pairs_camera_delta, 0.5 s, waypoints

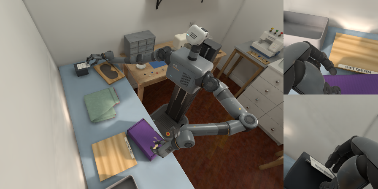R -522 -314 1443, -74 61 29, -55 -30 -78, 28, tips 17 25 123, 26 69 124, 6 69 124, -13 40 66. L 81 328 909, -50 10 86, 60 -67 44, 11, tips 17 -27 123, 25 -65 125, 6 -44 75, -13 -40 67. Base. Camera 1046, 6 -62 -78

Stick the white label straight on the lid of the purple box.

R: position x=-20 y=+9 z=-4 rotation rx=+0.1 ry=+0.2 rz=-0.2 grip=+1 thumb thumb_x=+0 thumb_y=+0 thumb_z=+0 index index_x=+0 index_y=+0 index_z=+0 middle middle_x=+0 middle_y=+0 middle_z=+0 ring ring_x=+0 ring_y=+0 ring_z=+0 | L: position x=+0 y=+0 z=+0 thumb thumb_x=+0 thumb_y=+1 thumb_z=+0 index index_x=+0 index_y=+0 index_z=+0 middle middle_x=+0 middle_y=+0 middle_z=+0 ring ring_x=+0 ring_y=+0 ring_z=+0 | base forward=+0 left=+0 turn_left=+0.0
